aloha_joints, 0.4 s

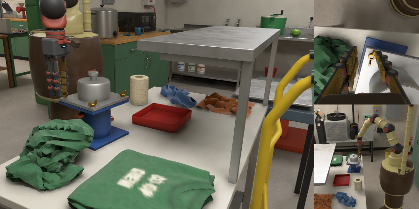R joints 42 30 31 81 0 37 123, 490 -412 194, 0 0 -100, -26 96 0, 38. Torso joints 364. Camera 1329 -1020 483, -54 78 -33, 82 57 3
[0.734, 0.528, 0.542, 1.421, 0.002, 0.649, 2.140, 0.29, 0.364]

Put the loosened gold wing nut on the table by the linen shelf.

[0.718, 0.518, 0.549, 1.434, 0.007, 0.641, 2.153, 0.20, 0.364]
